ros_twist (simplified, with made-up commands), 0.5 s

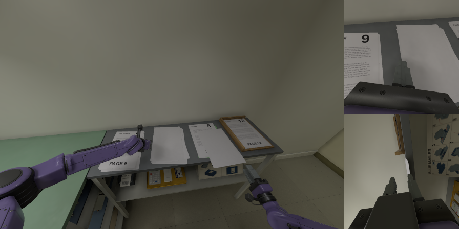R 403 -474 892, 100 -6 1, 1 -1 -100, 32. L 638 65 932, 64 -27 -72, -38 -92 0, 0. Base. Camera 136 -13 1510, 80 -12 -59, -15 -99 0

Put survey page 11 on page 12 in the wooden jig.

right_twist: {linear: {x: 0.016, y: 0.079, z: -0.025}, angular: {x: 0.01, y: 0.13, z: 0.09}}
right_gripper: {position: 0.035}
left_twist: {linear: {x: 0.000, y: 0.000, z: 0.000}, angular: {x: 0.00, y: 0.00, z: 0.00}}
left_gripper: {position: 0.000}
cmd_vel: {linear: {x: 0.000, y: 0.000}, angular: {z: 0.000}}
